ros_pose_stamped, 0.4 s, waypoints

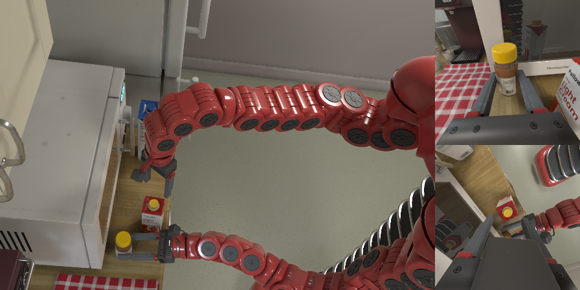R 688 -55 214, 0 0 -100, -82 57 0, 59. L 758 60 68, 97 2 -25, 2 -100 1, 42. Camera 645 564 1280, -8 -58 -81, -99 -5 14
right_pose: {position: {x: 0.6883, y: -0.0555, z: 0.2140}, orientation: {x: -0.465, y: 0.886, z: 0.001, w: 0.000}}
right_gripper: {position: 0.0588}
left_pose: {position: {x: 0.7576, y: 0.0596, z: 0.0676}, orientation: {x: -0.791, y: -0.012, z: -0.612, w: 0.005}}
left_gripper: {position: 0.0422}

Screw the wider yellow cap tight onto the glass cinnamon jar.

right_pose: {position: {x: 0.6880, y: -0.0559, z: 0.2149}, orientation: {x: -0.465, y: 0.886, z: 0.001, w: 0.000}}
left_pose: {position: {x: 0.7659, y: 0.0604, z: 0.0452}, orientation: {x: -0.794, y: -0.021, z: -0.608, w: 0.013}}
left_gripper: {position: 0.0321}
